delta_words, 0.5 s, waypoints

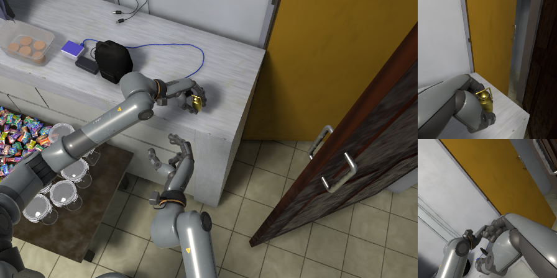R -79 868 391, -57 22 79, 81 0 59, 45, tips 17 16 124, 26 77 125, 6 78 125, -13 40 67. L 9 1000 592, 53 81 -26, -58 13 -80, 15, tips 16 -30 123, 25 -62 124, 6 -62 124, -14 -43 57. Camera 1904, 4 90 43, 100 -4 0

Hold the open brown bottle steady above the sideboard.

R right 5 near 2 tipaway 1 tipleft 1 close 2t500501500i500499500m500498500r500500500 L right 62 down 50 away 16 tipaway 1 ccw 2 tipleft 4 close 15t500488497i500503499m500509496r500500500
